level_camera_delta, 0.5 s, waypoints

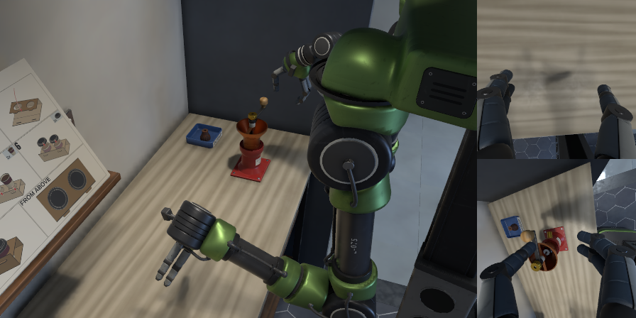R 165 697 1285, -15 96 23, 86 24 -45, 64, tips 0 -41 145, 12 40 146, -12 40 147. L -128 826 718, -33 93 18, 46 -1 89, 126, tips 0 75 145, 12 -74 147, -12 -74 147. Base. Camera 976, 0 60 80, 100 -1 0

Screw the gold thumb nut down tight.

R529491509504500502501t500500500i500500500m500500500 L500500500 B500500500
